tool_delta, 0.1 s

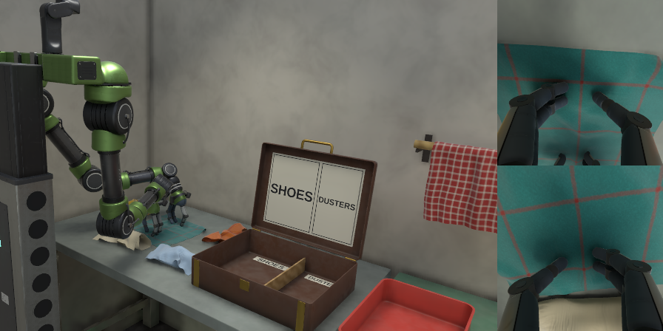R -391 734 1775, 1 100 0, 78 0 -62, 36, tips 0 -27 145, 12 26 147, -12 26 147. L -294 735 1900, 0 100 0, 78 0 -62, 35, tips 0 27 146, 12 -25 146, -12 -25 146. Base. Camera 1532, 1 23 97, 100 -5 0

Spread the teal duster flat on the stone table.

R499488502501500500499t500500500i500500500m500498500 L498487504500500500502t500500500i500498501m500498501 B500500500
